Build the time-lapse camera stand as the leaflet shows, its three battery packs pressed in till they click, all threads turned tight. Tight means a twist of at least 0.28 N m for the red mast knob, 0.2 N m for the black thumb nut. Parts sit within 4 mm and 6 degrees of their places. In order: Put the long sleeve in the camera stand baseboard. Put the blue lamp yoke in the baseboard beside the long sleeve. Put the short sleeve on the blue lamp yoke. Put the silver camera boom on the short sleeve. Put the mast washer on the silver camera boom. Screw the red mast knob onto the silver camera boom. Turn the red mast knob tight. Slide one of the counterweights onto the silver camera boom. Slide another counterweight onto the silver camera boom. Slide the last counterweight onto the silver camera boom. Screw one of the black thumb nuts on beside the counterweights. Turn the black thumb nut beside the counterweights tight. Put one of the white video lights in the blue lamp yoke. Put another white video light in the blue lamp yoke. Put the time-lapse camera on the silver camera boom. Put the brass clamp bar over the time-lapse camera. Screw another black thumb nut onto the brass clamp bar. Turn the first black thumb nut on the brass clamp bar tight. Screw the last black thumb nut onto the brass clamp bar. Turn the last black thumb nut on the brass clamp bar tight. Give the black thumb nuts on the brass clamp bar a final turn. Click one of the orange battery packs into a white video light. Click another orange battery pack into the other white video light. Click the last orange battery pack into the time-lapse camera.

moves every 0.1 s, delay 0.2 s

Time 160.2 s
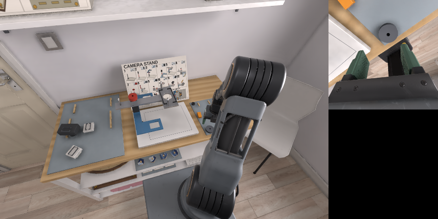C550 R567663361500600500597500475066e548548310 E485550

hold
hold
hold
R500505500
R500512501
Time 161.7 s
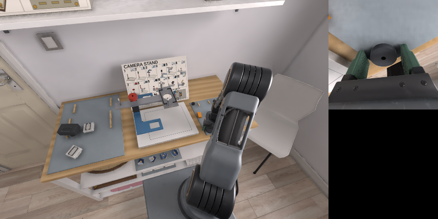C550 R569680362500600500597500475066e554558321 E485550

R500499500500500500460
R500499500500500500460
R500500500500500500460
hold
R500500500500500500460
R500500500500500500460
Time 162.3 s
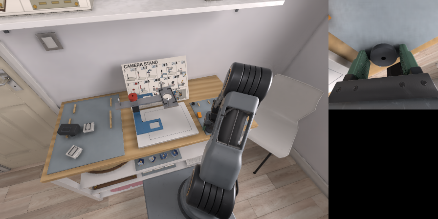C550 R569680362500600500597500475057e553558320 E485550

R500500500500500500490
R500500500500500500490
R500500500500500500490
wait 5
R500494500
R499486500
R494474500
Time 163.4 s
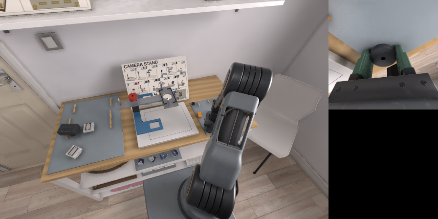C550 R569680362500600500597500475047e553558320 E485550

R488463500500501500500
R481455500500503500500
R477452499500504500500
R475450500500503500500
R474450500500503501500
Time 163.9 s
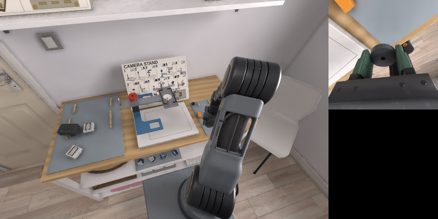C550 R563662362500600500596500472047e548549311 E485550

R474450500500504501490
R474450500499504500490
R474450500499503500490
R474450500500503501500
R474450500500504501500
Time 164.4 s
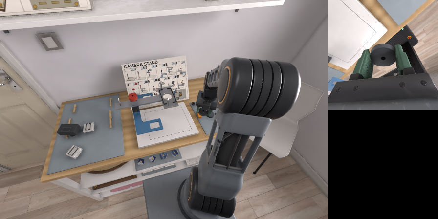C550 R549635361500600500594500466046e538538293 E485550

R474450500500504500500
R471454501500504500500
R467461501500503501500
R460474500499503501500
R453485500499504500500
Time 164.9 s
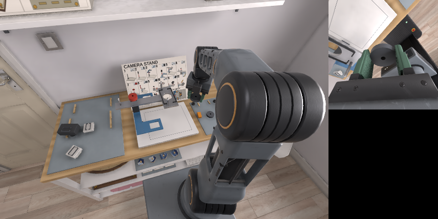C550 R534609361500600501592500460046e533535280 E485550

R447494500500504500500
R445498500500503501500
R444499500500503501500
R443500500500504500500
R443500500500504500500
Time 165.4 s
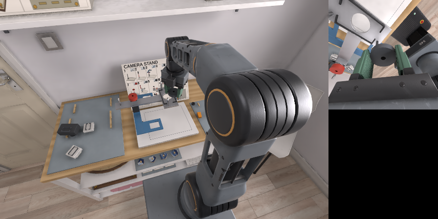C550 R507603361500600500589500454046e530535280 E485550

R443500500500504501500
R443500501500503501500
R443500501500503501500
R443500500500504501500
R444500500501504501500
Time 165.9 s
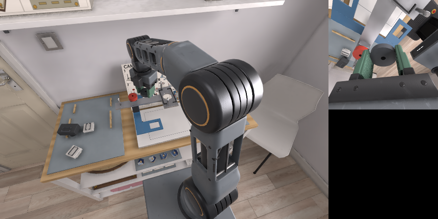C550 R477603360500600500586500448046e521537288 E485550

R448503500501503500500
R456506500500503500500
R470507501
R484507501
R493504500
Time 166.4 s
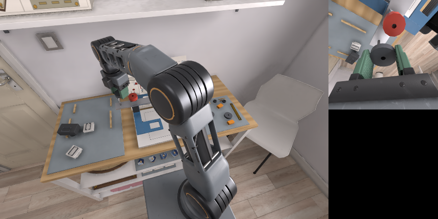C550 R450605360500600501582500443046e508544296 E485550

hold
hold
hold
R501502501
R501505501
R501508500
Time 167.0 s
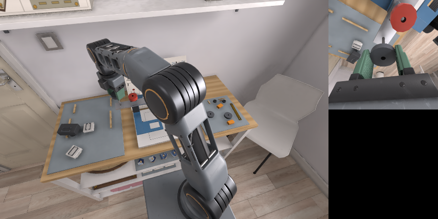C550 R447606360499600501582501443046e505545298 E485550

R501509500
R501509500
R500507500
R500505500
R500503500500501500500
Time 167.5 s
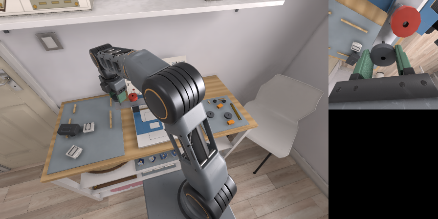C550 R447611360499600501582501443046e505546299 E485550

hold
hold
hold
R501503500
R501507500
R500512501
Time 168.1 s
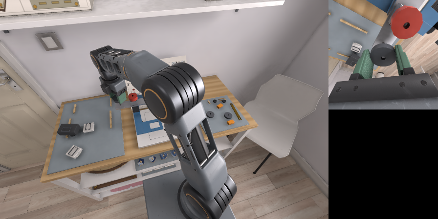C550 R447612360499600501582501442046e505546299 E485550

R500516501
R500518500
R501515500
R501510500
R500505500
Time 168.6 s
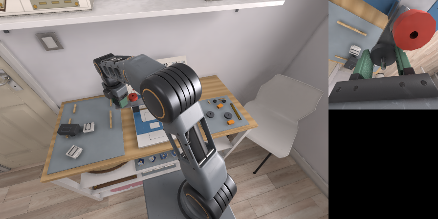C550 R447620360499600501582501442046e504547300 E485550

R500501501
R500501501
hold
hold
R500501501500500500515
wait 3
R500501500
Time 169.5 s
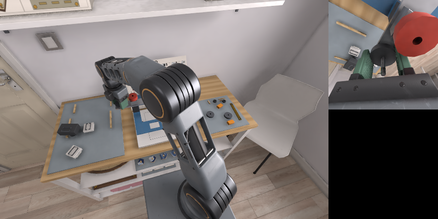C550 R447622360499600501582501442046e503547301 E485550

hold
R500497500
R501492500
R503483499
R506472498
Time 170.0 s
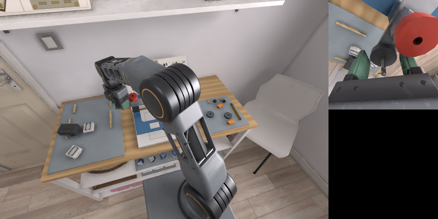C550 R447622360499600501582501442061e503547300 E485550

R512465495
R520461492
R529463492
R537470494
R543480499
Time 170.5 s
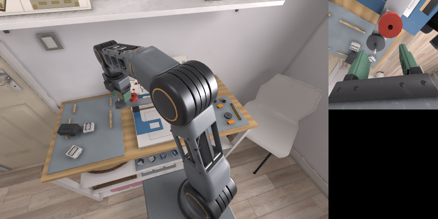C550 R454605358499600501582502442061e509543295 E485550

R549490504
R552497507
R554500508
R554501509500499499500
R554501509
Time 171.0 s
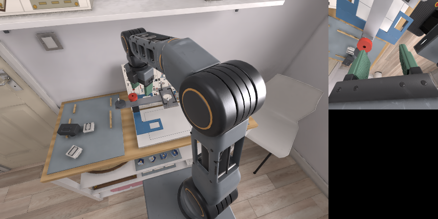C550 R480597359499600501582502442061e522537286 E485550

R555501509
R555500509500500500500
R554501509
R554501509
R554501509
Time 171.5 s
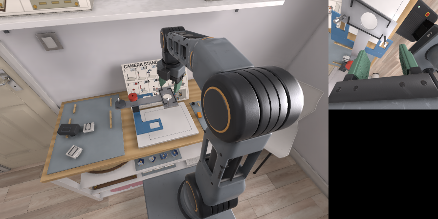C550 R509597364499600501582502443061e529535282 E485550

R554502510
R551508511
R545517511
R537528512
R530539514
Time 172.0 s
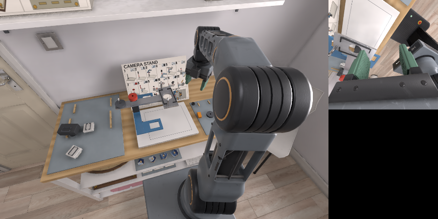C550 R537599369499600500582501443061e533536284 E485550

R527546516
R526548515
R525548515
R525548515
R525548515
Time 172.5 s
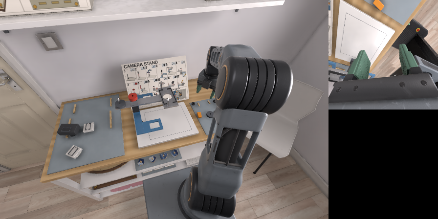C550 R553621376499600500582501443061e538540297 E485550

R525548515
R525548515
R524549515
R524548514
R523545513500499499500
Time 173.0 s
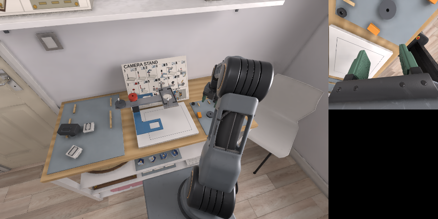C550 R566647384499600500582501443061e546550314 E485550

R519537511
R514527508
R508516505
hold
hold
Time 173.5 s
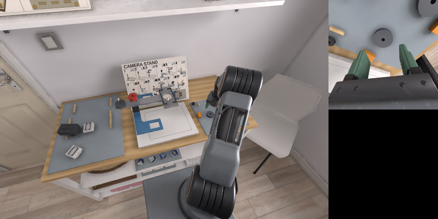C550 R576666390500600500583500444061e553564326 E485550

hold
R500506500500500500505
R500512500
R500519500
R499524501
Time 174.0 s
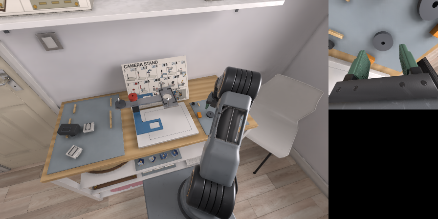C550 R577668390500600500583500444061e554565327 E485550

R499524500
R500519500
R500512500
R500507500
hold
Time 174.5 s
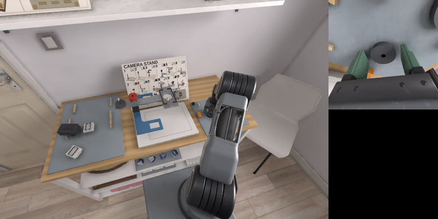C550 R576679390500600500583500444066e555571331 E485550

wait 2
R500500500500500500460
R500500500500500500460
R500500500500500500460
hold
R500500500500500500460
R500500500500500500460
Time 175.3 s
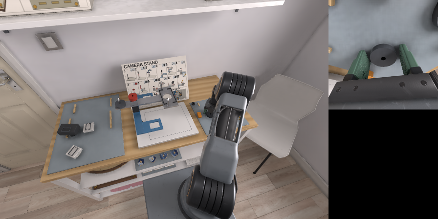C550 R576680390500600500583500444057e556572332 E485550

R500500500500500500490
R500500500500500500490
R500500500500500500490
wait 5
R499494500
R497487499
R491475498
R484465496
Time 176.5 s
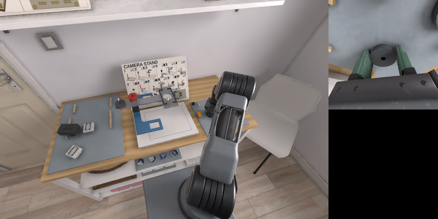C550 R576679390500600500583500444049e555572331 E485550

R474459494
R468458492
R464457492
R463457492
R463457491
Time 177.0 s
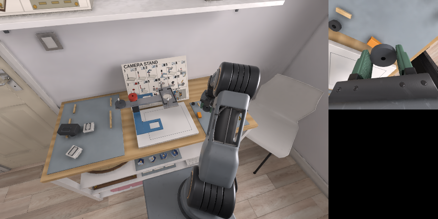C550 R564659387500600500583500444049e548559323 E485550

R464457491
R464457491
R463458492
R463457492
R463457492
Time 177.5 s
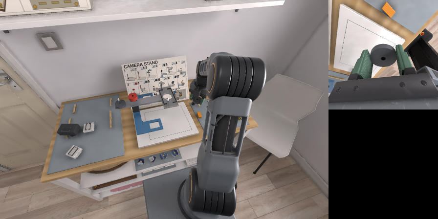C550 R544636382500600500583500444049e538546309 E485550

R464457492
R463457492
R463457492
R463458492
R460466491
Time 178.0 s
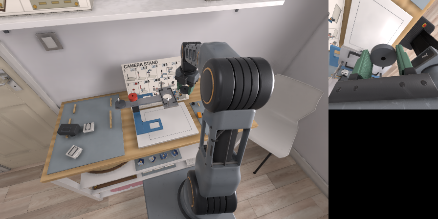C550 R524613378500600500583500444049e531540297 E485550

R456476490
R451488489
R448497489
R446502489
R445504488
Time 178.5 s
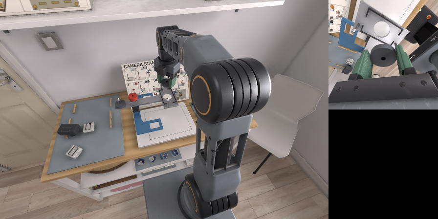C550 R500600372500600500583500444049e526538292 E485550

R445504487501500500500
R444504488
R444504488
R446505488
R450507489
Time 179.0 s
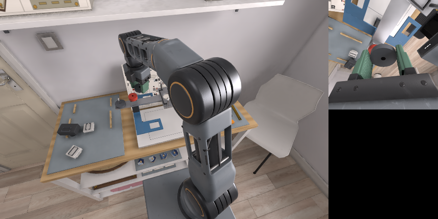C550 R470602365501600501582500443049e517540294 E485550

R457508491
R471509494
R485508497
R494505499
hold
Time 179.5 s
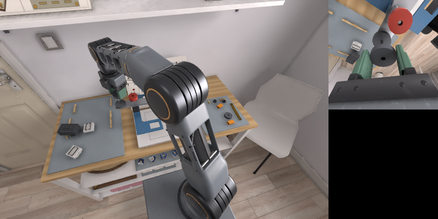C550 R448606360500600501583500444049e506545298 E485550

hold
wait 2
R501501500500501500500
R501504501
R501506501
R501508500499500500500
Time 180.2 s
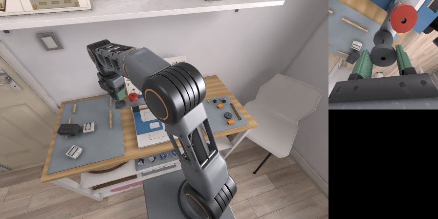C550 R447607360500600501582501443049e505546298 E485550

R500508500
R500507501
R500504500
R501502500
hold
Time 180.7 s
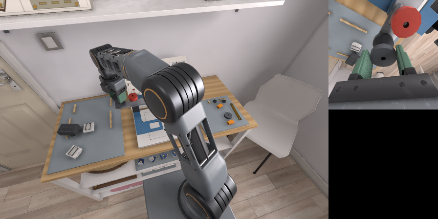C550 R447611360500600500582500443049e504546299 E485550

R500500500
hold
hold
R500502500
R500505500
R500509500
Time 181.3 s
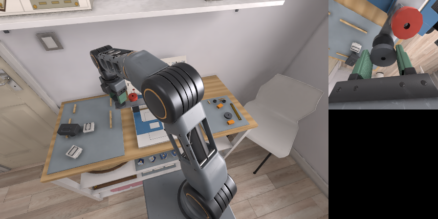C550 R447612360500600500582500443049e504546299 E485550

R501511500
R501512500
R500510500
R500507500
R500503500
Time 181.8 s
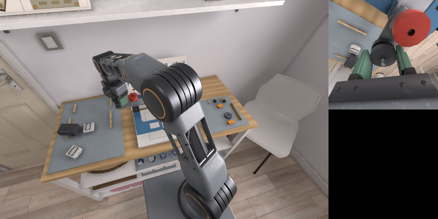C550 R448618360500600500582500443049e504547300 E485550

hold
hold
R500501500500500500517
hold
hold
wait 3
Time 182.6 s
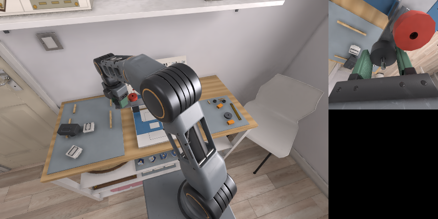C550 R447619360499600500582501443051e503547300 E485550

hold
hold
R500497500
R500492500
R503483499
R507474497
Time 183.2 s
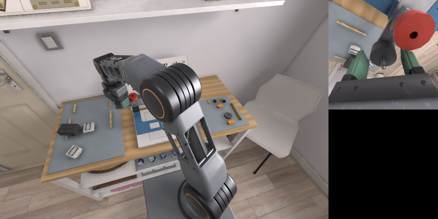C550 R447619360500600500582500443066e503547300 E485550

R514469492
R523467485500499500500
R531467480
R535467478500499500500
R537469479500498500500
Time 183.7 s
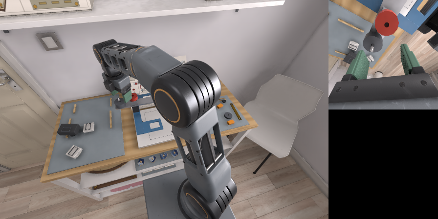C550 R455604356499600501582501443066e510542294 E485550

R539471480
R542477483499499499500
R546486487499498499500
R550494492
R553498494
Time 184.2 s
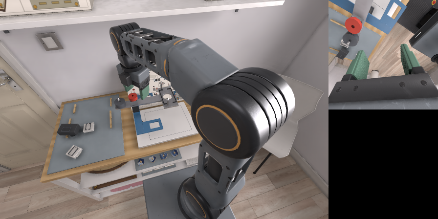C550 R476589346499600501584501446066e525535278 E485550

R553502497500499499500
R551508500500498499500
R548515505
R545523512499499500500
R542528516500498500500
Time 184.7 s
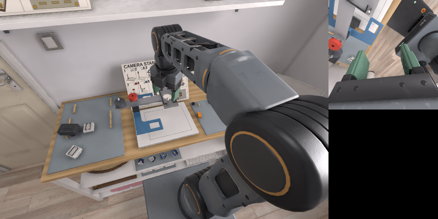C550 R504590344499600501585501448066e534534265 E485550

R541531518500498499500
R541532518
R541533519500499499500
R541532518
R541532518501498500500
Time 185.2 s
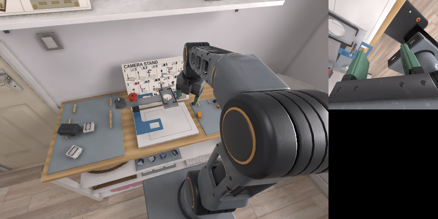C550 R527605352499600500587501450066e533534269 E485550

R542532519
R542532519500499499500
R541532519500499499500
R541533519500498499500
R541533518
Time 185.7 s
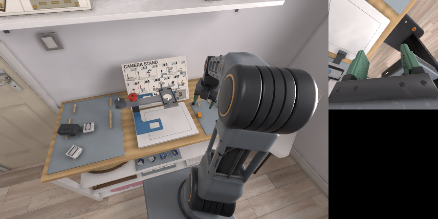C550 R549622362499600500588500452066e535536285 E485550

R541532518501499500500
R541532518501498500500
R542533519
R542533519500499499500
R541532519500499499500
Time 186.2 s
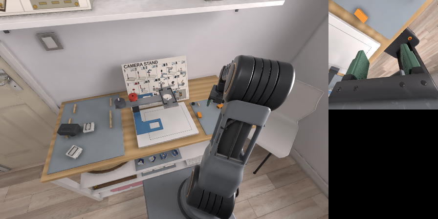C550 R571639372499600500589501455066e545543303 E485550

R541532518501498499500
R541533518
R540532518501499500500
R539531518500499500500
R532526514500499499500
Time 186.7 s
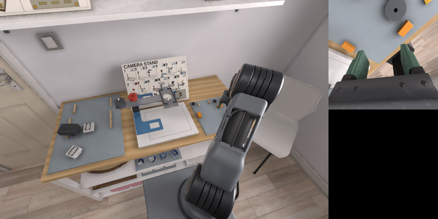C550 R593656382499600500590500457066e559557318 E485550

R522519509500499499500
R513510506
hold
hold
R500501500
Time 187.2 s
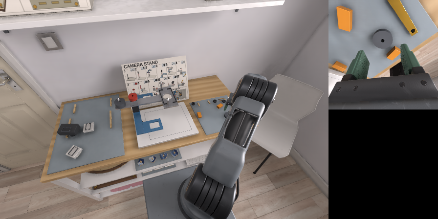C550 R605666387500600499591500458066e568572325 E485550

hold
R500503501
R500507501
R500515501501499500500
R500524501
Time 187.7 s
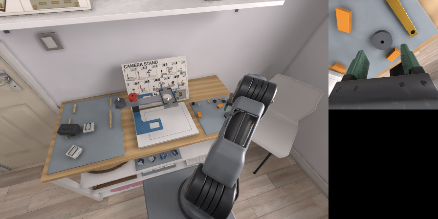C550 R605667387500600500591500458066e568572326 E485550

R499526501
R499522502
R500515501
R500509500
R500505500
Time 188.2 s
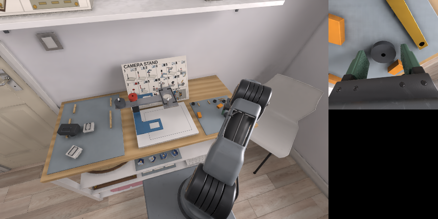C550 R605679388500600500591500459066e570578329 E485550

hold
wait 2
R500499500500500500460
R500500500500500500460
R500500500500500500460
R500500500500500500460
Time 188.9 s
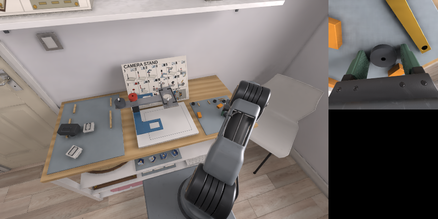C550 R605680388500600500591500459066e570580329 E485550

R500500500500500500460
R500500500500500500490
R500500500500500500490
R500500500500500500490
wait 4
R500494500
R498487499
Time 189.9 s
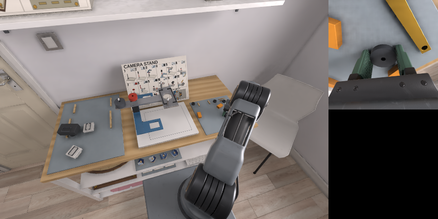C550 R605680388500600500591500459049e570580329 E485550

R490477498
R481469496
R472464495
R464463493
R459463493
